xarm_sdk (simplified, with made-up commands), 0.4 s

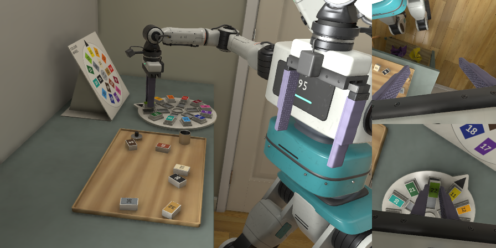R 336 -568 55, 0 0 -100, -13 -99 0, 26. L 319 222 285, 0 0 -100, 0 100 0, 128. Base. Camera 760 633 551, -40 -82 -41, -91 40 8
right.set_servo_cartesian([336.4, -568.3, 54.6, -179.8, -0.2, -7.5])
right.set_gripper_position(172)
left.set_servo_cartesian([319.3, 222.3, 285.3, -179.8, 0.0, -180.0])
left.set_gripper_position(850)
base.move(0.0, 0.0, 0.0)

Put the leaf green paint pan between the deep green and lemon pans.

right.set_servo_cartesian([336.6, -567.0, 46.7, -179.8, -0.2, -7.4])
right.set_gripper_position(146)
left.set_servo_cartesian([319.6, 222.2, 285.4, -179.9, 0.0, -180.0])
base.move(-0.1, 0.0, 0.0)
